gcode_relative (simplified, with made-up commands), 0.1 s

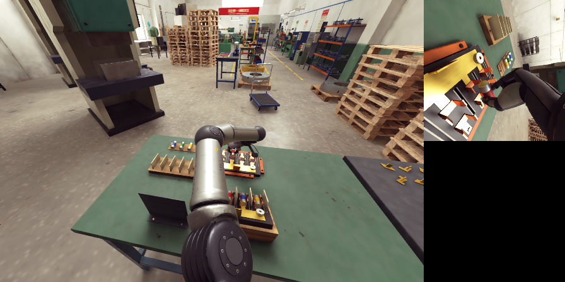R 50 -686 921, 1 -34 -94, 100 0 1, 8, tips 13 25 104, 13 54 105, 5 38 53, -8 36 47. Base. Head -80 38. Camera 64 -88 1458, 14 -78 -62, -98 -17 0

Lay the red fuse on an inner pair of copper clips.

G91 G1 X0.5 Y0.1 Z-5.5 A-0.2 B0.0 C0.0 S0.0
